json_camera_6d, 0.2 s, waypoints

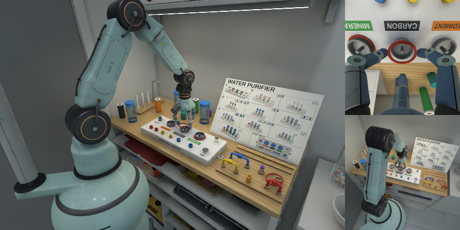R 73 41 996, 8 86 51, -32 -46 83, 70, tips 0 -42 147, 36 21 147, -40 23 146. Base. Camera 591, -5 -88 -48
{"arm": {"position": [0.073, 0.041, 0.996], "rotation": [-0.944, 0.230, -0.235, -0.319, -0.460, 0.829], "gripper": 0.070, "thumb": [0.000, -0.042, 0.147], "index": [0.036, 0.021, 0.147], "middle": [-0.040, 0.023, 0.146]}, "base": [0.000, 0.000, 0.000]}

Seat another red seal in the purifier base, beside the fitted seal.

{"arm": {"position": [0.075, 0.045, 0.999], "rotation": [-0.944, 0.240, -0.228, -0.319, -0.474, 0.821], "gripper": 0.069, "thumb": [0.000, -0.041, 0.147], "index": [0.036, 0.020, 0.147], "middle": [-0.040, 0.023, 0.146]}, "base": [0.000, 0.000, 0.000]}
